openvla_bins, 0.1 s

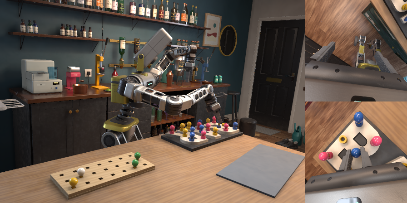R 402 114 1527, 42 88 24, 12 20 -97, 24. L 254 -153 1777, -6 98 20, -31 17 -93, 110. Base. Camera 473, 6 -98 -20

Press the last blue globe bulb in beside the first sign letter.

128 131 128 128 128 128 36 128 128 128 128 128 128 255 128 128 128
